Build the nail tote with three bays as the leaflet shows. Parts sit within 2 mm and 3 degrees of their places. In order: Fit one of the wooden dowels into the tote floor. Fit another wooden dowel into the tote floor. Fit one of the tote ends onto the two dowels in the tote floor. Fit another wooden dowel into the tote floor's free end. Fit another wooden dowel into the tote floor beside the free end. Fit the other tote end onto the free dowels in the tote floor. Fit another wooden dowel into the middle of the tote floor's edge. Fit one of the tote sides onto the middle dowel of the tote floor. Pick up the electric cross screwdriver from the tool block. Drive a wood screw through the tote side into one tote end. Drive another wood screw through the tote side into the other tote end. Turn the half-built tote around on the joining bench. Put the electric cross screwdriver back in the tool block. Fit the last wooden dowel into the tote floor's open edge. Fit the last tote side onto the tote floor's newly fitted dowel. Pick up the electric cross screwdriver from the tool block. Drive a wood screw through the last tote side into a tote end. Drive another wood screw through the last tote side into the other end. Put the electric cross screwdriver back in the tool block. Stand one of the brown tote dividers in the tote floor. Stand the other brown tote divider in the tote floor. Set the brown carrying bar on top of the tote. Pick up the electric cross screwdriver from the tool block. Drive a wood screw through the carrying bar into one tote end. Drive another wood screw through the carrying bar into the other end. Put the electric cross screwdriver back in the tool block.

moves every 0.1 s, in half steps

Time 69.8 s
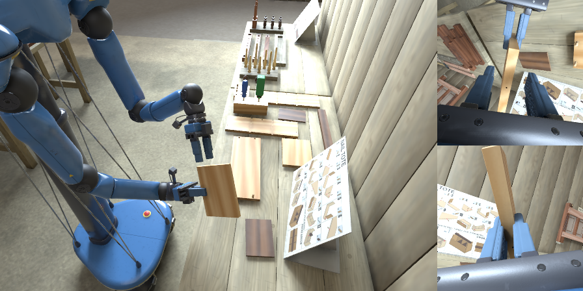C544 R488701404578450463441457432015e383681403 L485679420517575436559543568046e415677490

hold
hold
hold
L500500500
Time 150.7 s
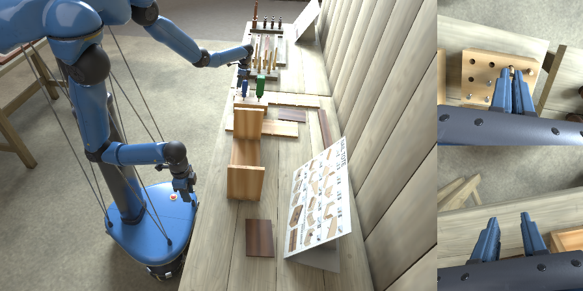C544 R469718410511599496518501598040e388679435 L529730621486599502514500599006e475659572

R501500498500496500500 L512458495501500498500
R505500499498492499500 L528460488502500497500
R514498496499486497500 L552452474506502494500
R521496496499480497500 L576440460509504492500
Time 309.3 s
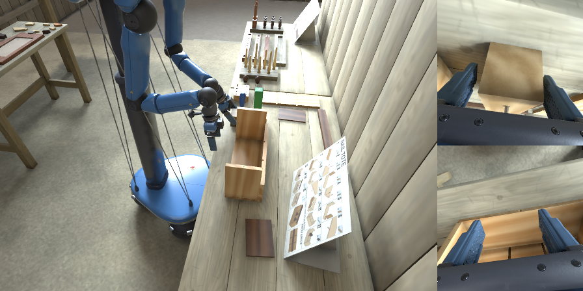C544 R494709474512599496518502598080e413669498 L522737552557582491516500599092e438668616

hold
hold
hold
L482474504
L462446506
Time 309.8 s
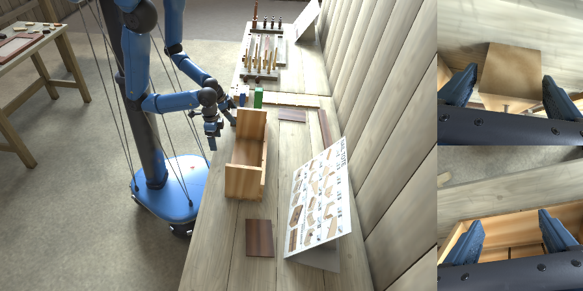C544 R494709474512599496518502598080e413669498 L521735553557582491516500599092e437668617

L454436509
L462436506
L491436500498498499500
L524432493497496496500
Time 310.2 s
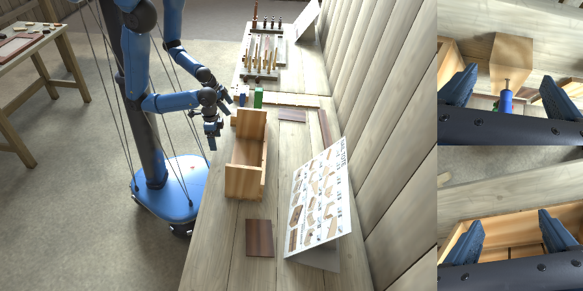C544 R494709474512599496518502598080e413669498 L514721554558581491516500599092e435666625

L547416494498496492500
L556402499498496492500
L559396510499494493500
L558398523501494494500
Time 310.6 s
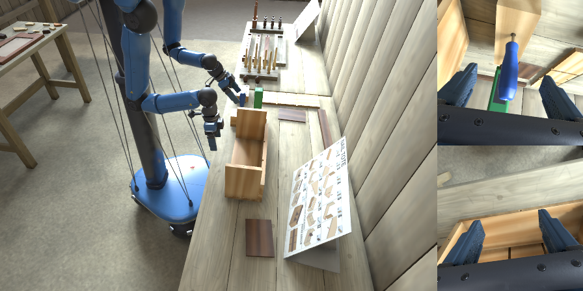C544 R494709473512599496518502598080e413669498 L525701554562578491512501599092e436668617

L560408540503494495500
L564422554505494498500
L570452564510494508500
L573488570511494513500
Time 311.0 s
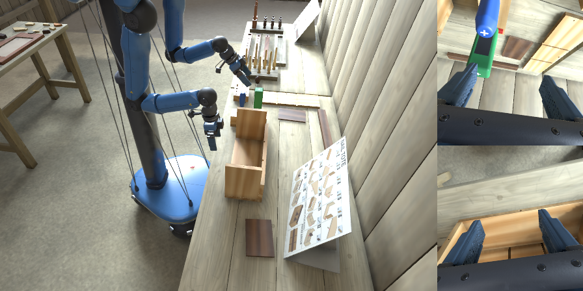C544 R494709474512599496518502598080e413669498 L539684565562579497508497600092e441671606

L573526570511496517500
L571554567508496523500
L565572564506496526500
L562582562503496527500
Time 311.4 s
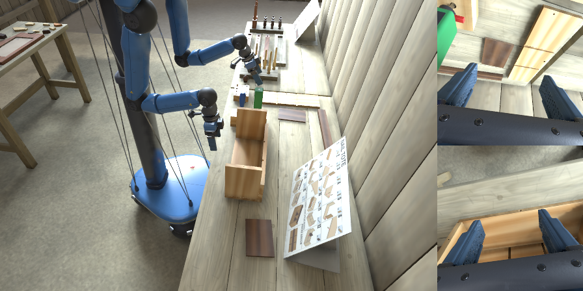C544 R494709474512599496518502598080e413669498 L555694580548588503507493600092e455672597

L558588557502496526500
L552590554501496528500
L548590554498494529500
L547590556497494530500
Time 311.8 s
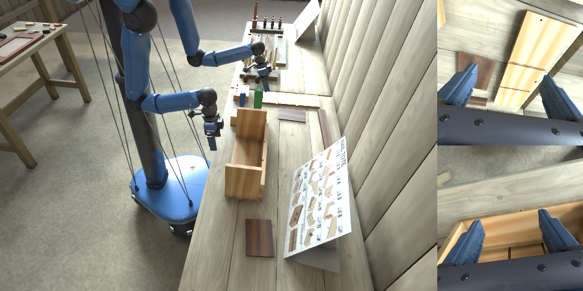C544 R494709474512599496518502598080e413669498 L567713592528596504505494600092e472670596

L542586556495494529500
L539578554495494529500
L532564545496496528500
L524544534497498521500
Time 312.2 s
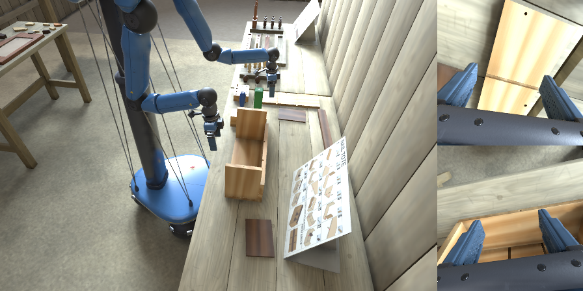C544 R494709474512599496518502598080e413669498 L576731604506600501502499600092e493663600

L512524520498498512500
hold
hold
hold
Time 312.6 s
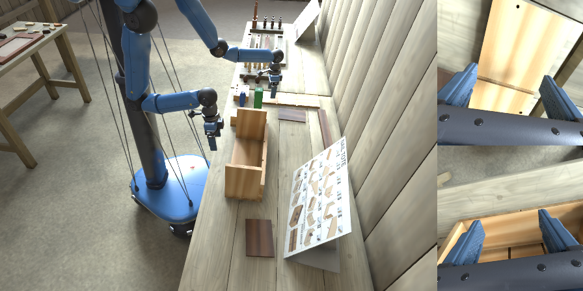C544 R494709474512599496518502598080e413669498 L577734607500600500501500600092e499660601

hold
B504499496
B511496487
B519492477
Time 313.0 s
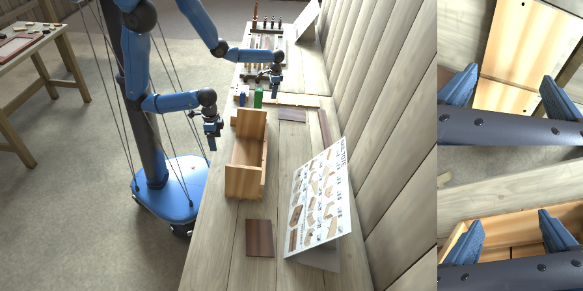C544 R494708472512599496520502598080e414669497 L579733603501600500503500600092e501660599

B526489470
B530487465
B530487465
B526488468
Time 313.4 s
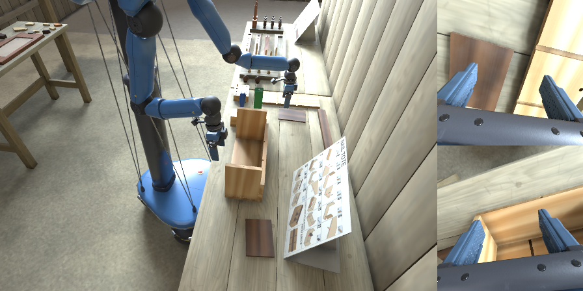C544 R498709457511599495530501596080e420669491 L596734579500600500513500599092e517660583

B520491476
R493496506500500500500 B512495485
hold
hold
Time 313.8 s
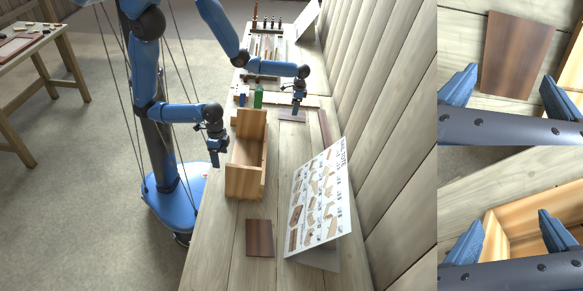C544 R499709449511599495534501594080e422669487 L603734566500600500518500598092e524660574

hold
hold
hold
hold
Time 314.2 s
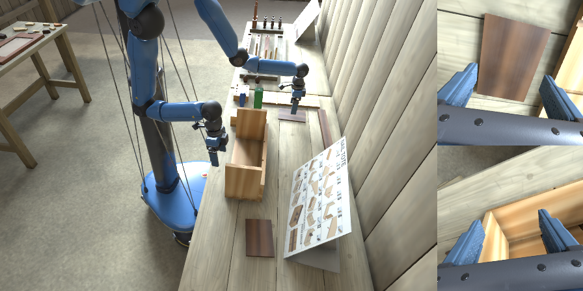C544 R498709451511599494534501594080e422669488 L602734568501600500518500598092e523660575

hold
hold
R499498502
hold
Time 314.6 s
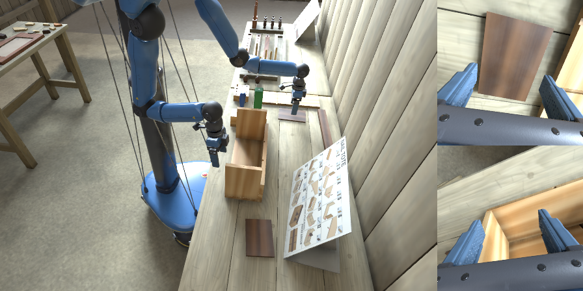C544 R499709450511599495534501594080e422669487 L602734567500600500518500598092e524660575

L500500500500500500460
L501500498500500500460
L500500500500500500460
L500498500500500500463
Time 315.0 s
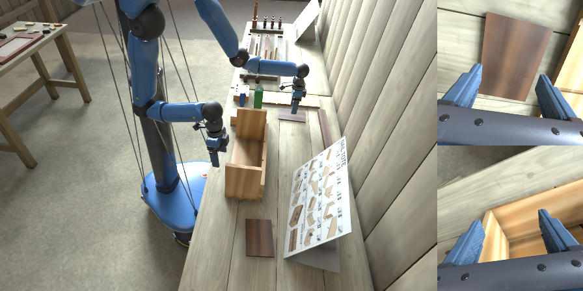C544 R499709450511599495534501594080e422669487 L602734567501600500518500598072e524660575

hold
hold
hold
hold
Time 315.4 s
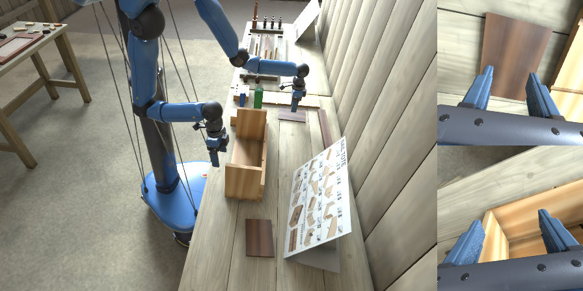C544 R499709450511599495534501594080e422669487 L602734567500600500518500598050e524660575

L500524500
L500546500
L500548500
L501538498500500500500
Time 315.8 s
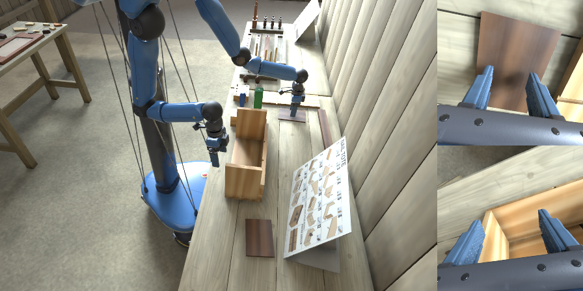C544 R499709450511599495534501594080e422669487 L602742567500600500518500598050e526659575

L496528499
L496520501
hold
R502500501 L494518498
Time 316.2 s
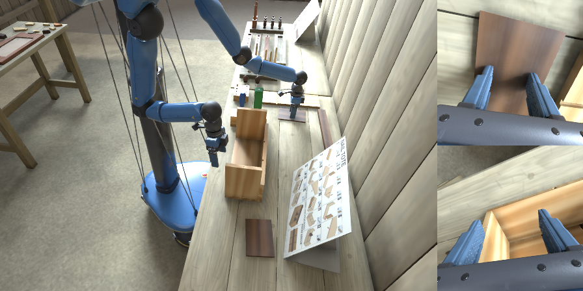C544 R498709450511599495534501594080e422669488 L602744567501600500518500598050e528657574

L490518475
L486518449
L483518435
L482518430
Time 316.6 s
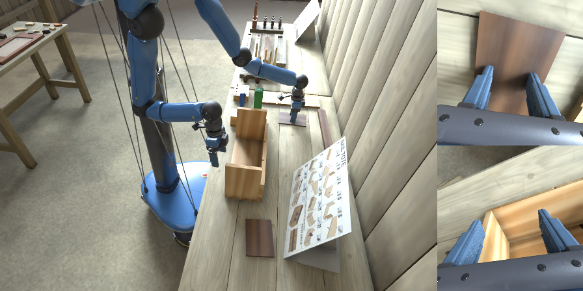C544 R498709450511599495534501594080e422669488 L600744556500600500518500598050e527658571

L482518426
L482518424
L483518424
L482518424
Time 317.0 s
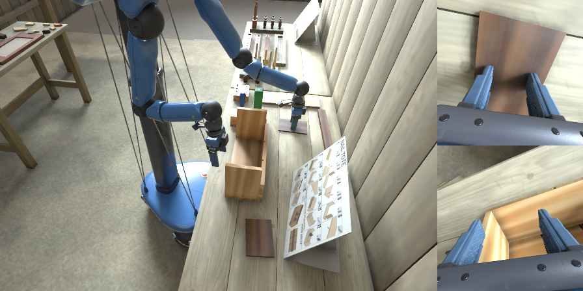C544 R498709450511599494534501594080e422669488 L598744541500600500518500598050e527657564

L484518433
L485518448
L489518471
L493518489
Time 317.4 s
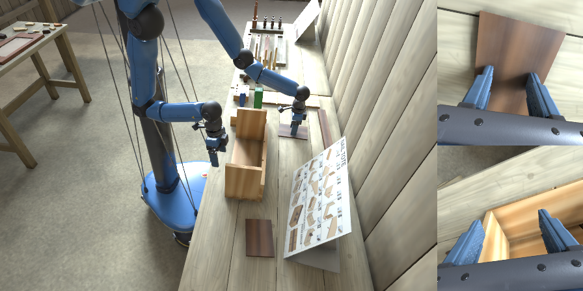C544 R498709450511599494534501594080e422669488 L596744532500600500518500598050e528655559

hold
hold
L498490495
L499464497499500502500
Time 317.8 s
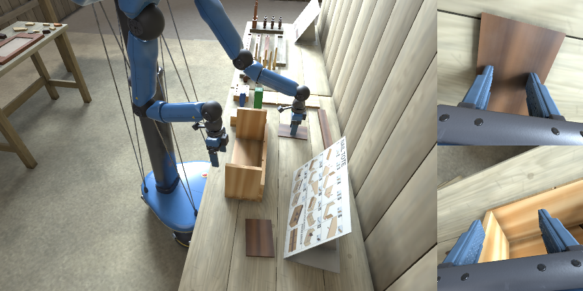C544 R498709450511599495534501594080e422669488 L596742531500600500518500598050e527656559

L509446518499502504500
L511450548497504509500
L517462578497500508500
L522476599499498504500
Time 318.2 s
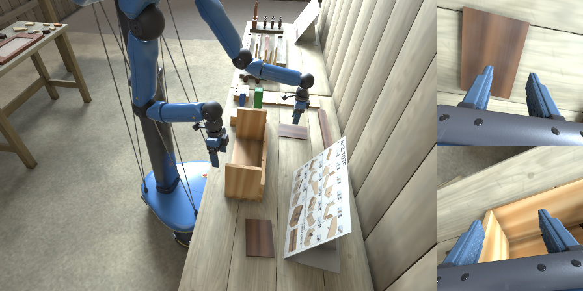C544 R498709450511599495534501594080e422669487 L599732544495600498519503598050e527657564

L521486607
L516492610501500503500
L509494612502502501500
L504496614502504501500
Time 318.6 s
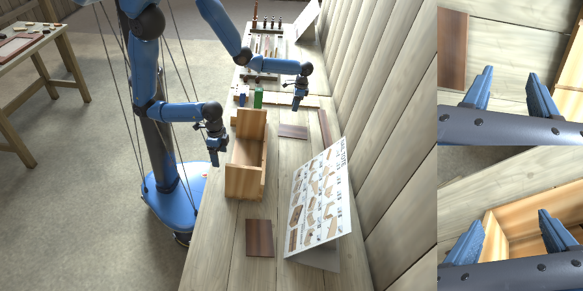C544 R499709450511599495534501594080e422669488 L602731568494600498520503598050e527658574

L500498614503504499500
L499502612504502495500
L495506611502498494500
L494506606502496494500
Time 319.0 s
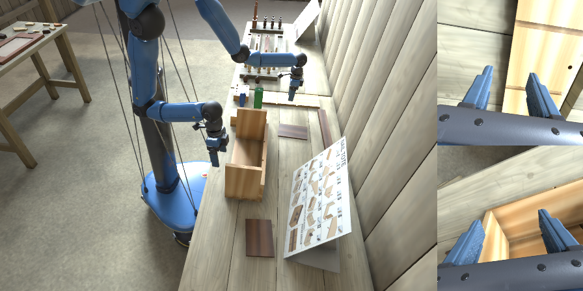C544 R498709450511599495534501594080e422669488 L602731593497600499520501598050e526659583

L495506587502496494500
L494504564502496494500
L494502534
hold
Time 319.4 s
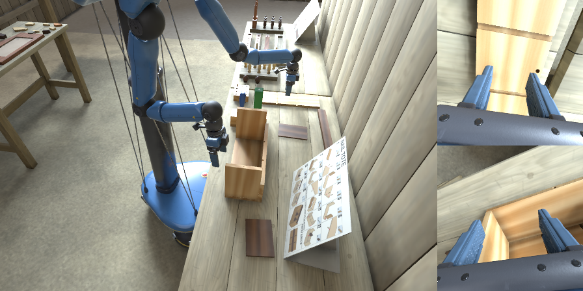C544 R498709450511599495534501594080e422669488 L601732605500600500518500598050e524660588

hold
hold
hold
L500526500
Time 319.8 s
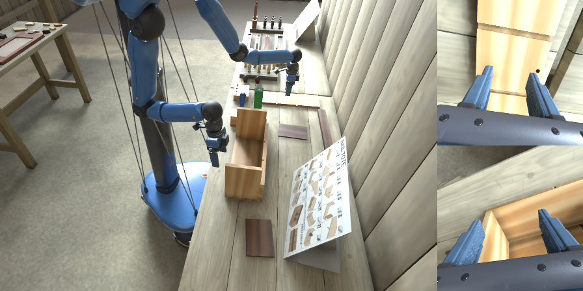C544 R498709450511599495534501594080e422669488 L601733604500600500518500598050e523660588

L500550500
L500548500
L500536500
L496528499
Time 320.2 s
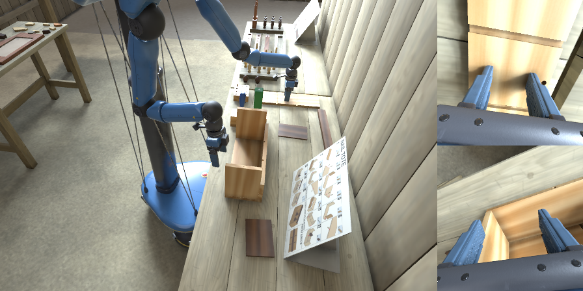C544 R498709450511599495534501594080e422669488 L601742604500600500518500598050e526658589

L494522498
L492524497500498500500
L491524497
L476524489
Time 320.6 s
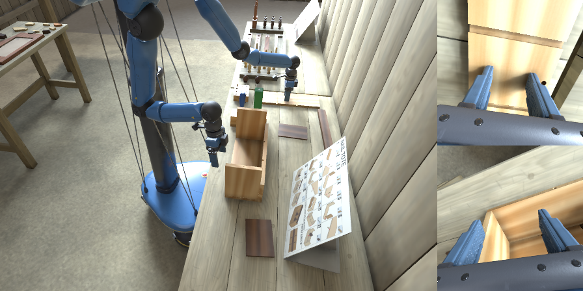C544 R498709450511599495534501594080e422669488 L600742604501600500517500599049e527657589

L460524482499500502500
L454524480
L459524483
L474524491
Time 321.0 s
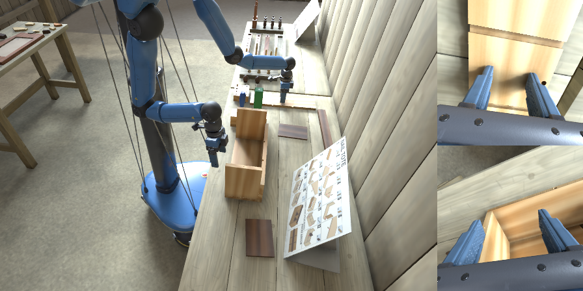C544 R498709450511599495534501594080e422669488 L593742601501600500517500598049e518663587

L487524495
hold
hold
L487524472
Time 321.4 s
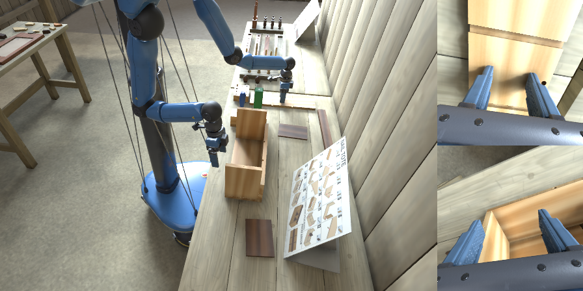C544 R498709450511599495534501594080e422669488 L593742600501600500517500599049e517663586

L484524443
L482524426
L482524424
L482524424
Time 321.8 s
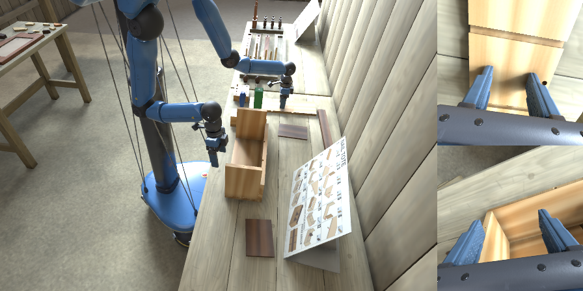C544 R498709450511599495534501594080e422669488 L591742585500600500517500599050e514665582

L484524426
L485524435
L486524444
L487524464
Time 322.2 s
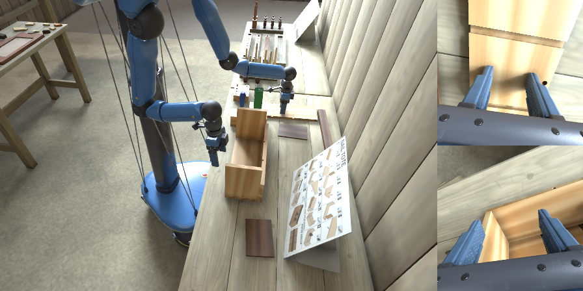C544 R498709450511599494534501594080e422669488 L589742573500600500517500599049e512666578

hold
hold
L492524493
L487524493
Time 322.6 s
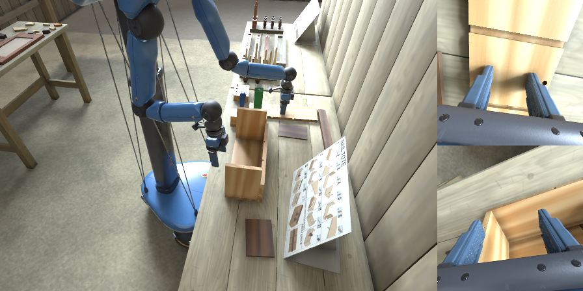C544 R498709450511599494534501594080e422669488 L589742573501600500517500599049e511666577

L467524497
L441524500
L423524507
L419524512
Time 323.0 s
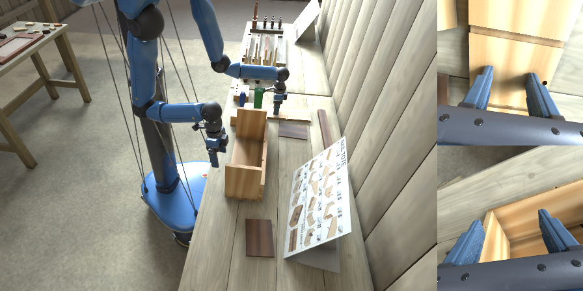C544 R498709450511599495534501594080e422669487 L577742573500600500517500598049e501669578

L418524516
L420524516
L416524515
L415524512
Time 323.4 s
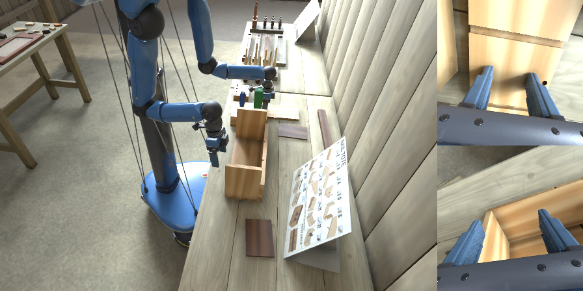C544 R498709450511599495534501594080e422669488 L562742576501600500517500598049e485672579

L415524512
L417524513
L426524512
L439524510
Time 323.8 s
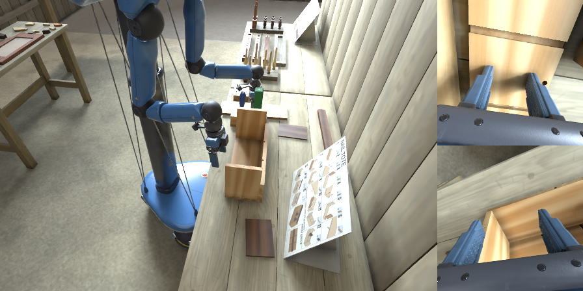C544 R498709450511599495534501594080e422669488 L547742578501600500517500598049e469671579

L464524506
hold
L487524502
hold
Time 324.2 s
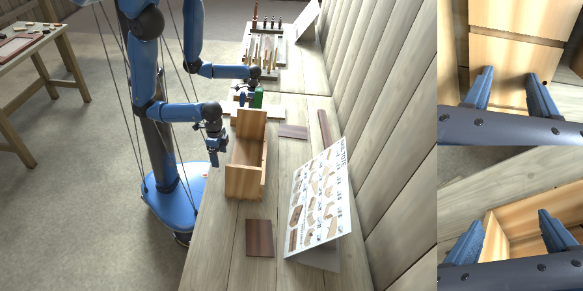C544 R498709450511599495534501594080e422669488 L545742579501600500517500598049e466671579

L489518502499500502470
L490490503
L495454507
L511422529501496504500
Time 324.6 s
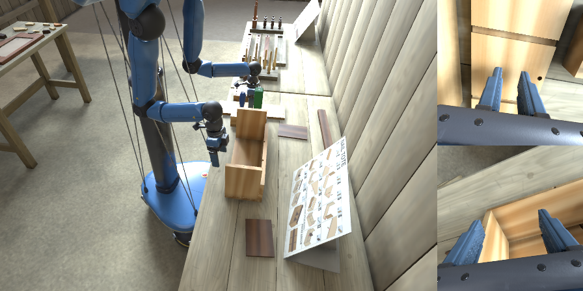C544 R499709450511599494534501594080e422669488 L545735580500600500517500599020e465671579

L515414558502494507500
L517436589502496507500
L516466612502496505500
L497492622502498505500
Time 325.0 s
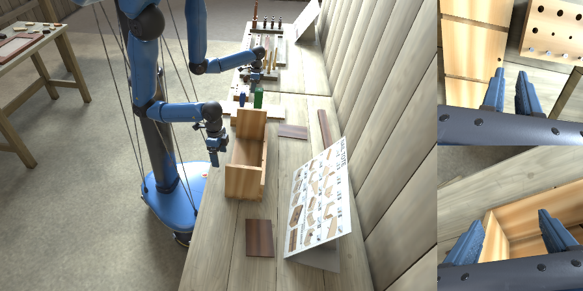C544 R498709450511599495534501594080e422669488 L548724600496600500514500599019e473672578

L473504624502500505500
L447508615503500510500
L429508600502498511500
L430506579503498510500
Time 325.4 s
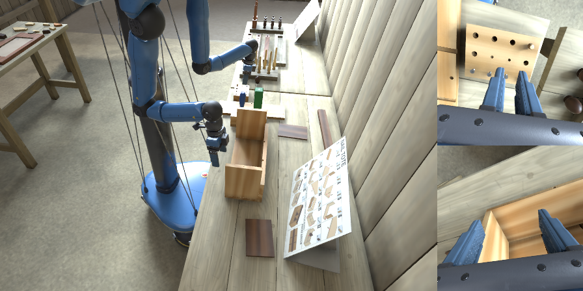C544 R498709450511599495534501594080e422669488 L536726624489599501513501599019e477672578

L440504555502500507500
L466502530502500505500
L488500511
hold
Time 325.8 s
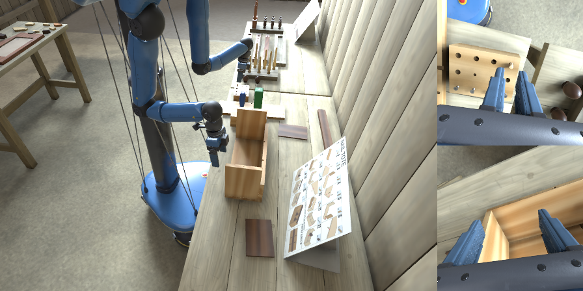C544 R498709450511599495534501594080e422669488 L530726629487599502513500599019e477672577

hold
L500522500
L500542500499500502500
L500542500
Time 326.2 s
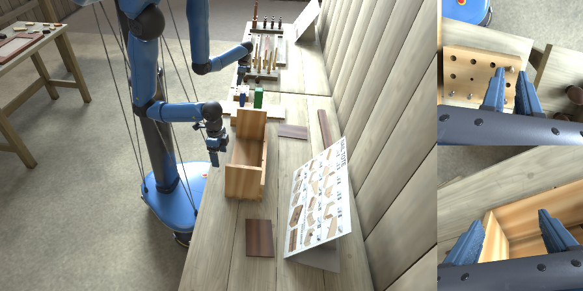C544 R498709450511599495534501594080e422669488 L530732629486599501513500599019e477672577

L502530501
L500516500
L500504500
hold
hold
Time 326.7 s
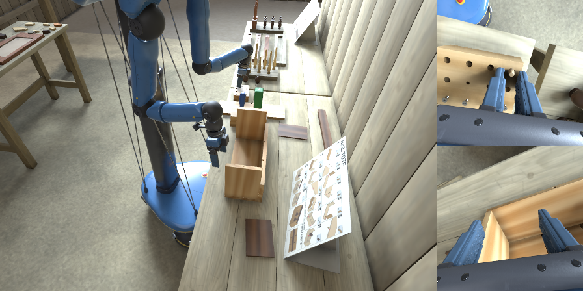C544 R498709450511599495534501594080e422669488 L530735629486599501513500599019e477672577

L500500500500500500480
hold
hold
hold
hold
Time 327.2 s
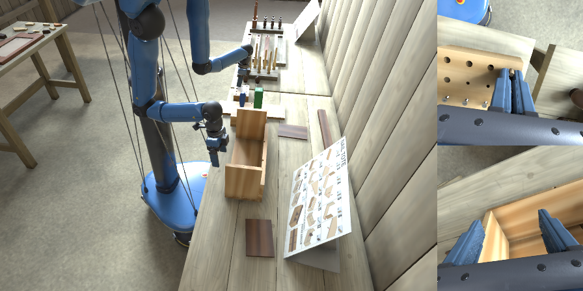C544 R498709450511599495534501594080e422669488 L530735629486599501513500599006e477672577

hold
hold
hold
R500500500500500500460 L500488500
L500476500
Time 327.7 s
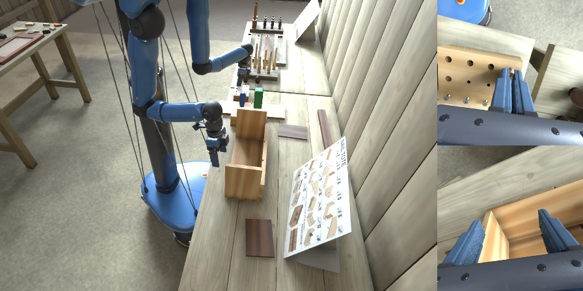C544 R498709450511599495534501594080e422669488 L530733629486599502513500599006e477672577

L500464500
R502500501 L500458500
R509500505503498499500 L500464500502502501500
R522498510504494495500 L502474501504502501500
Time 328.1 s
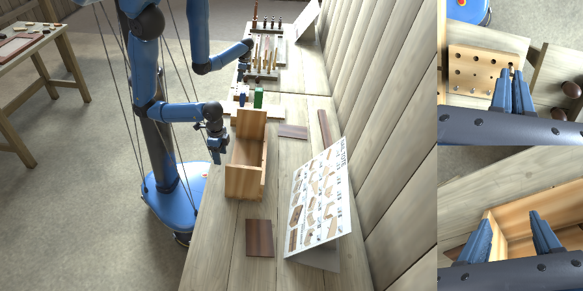C544 R500709451512599496533500594049e423669487 L530725629486599503514499599006e477672577

R550496522509486493500 L510480497508504501500
R577494534514478490500 L518480491512510502500
R600494542515472488500 L528476480516518502500
R612494544515468488500 L541472468517524500500
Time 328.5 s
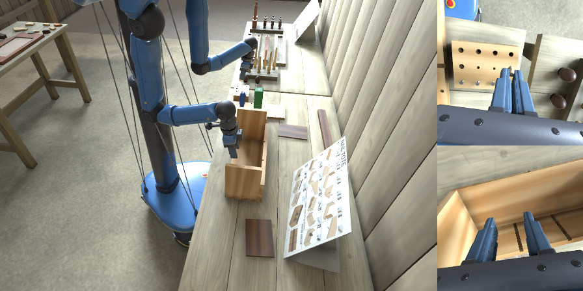C544 R518708459519598508516489598040e432671482 L535720626486598514523489597006e476672577

R616492539510466491500 L550470454516530497500
R617492535504466495500 L556470439513534494500
R616490531496466499500 L558472425510536491500
R617488524487464500500 L555474416508538490500
